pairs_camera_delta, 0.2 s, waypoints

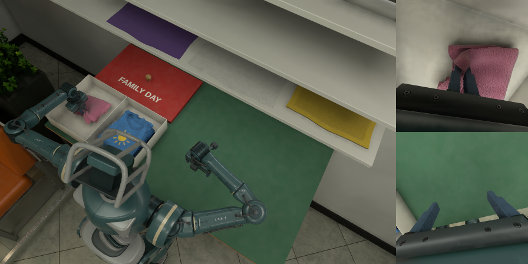R 2 159 1336, -3 41 91, 80 55 -22, 101. L -629 -115 1620, -2 42 91, 51 -77 37, 8. Base. Camera 1420, 5 -49 -87

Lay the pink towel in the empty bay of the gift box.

R: position x=+0 y=+0 z=+0 | L: position x=+2 y=-5 z=-6 rotation rx=-0.4 ry=-0.3 rz=+0.2 grip=-3 | base forward=+0 left=+0 turn_left=+0.0
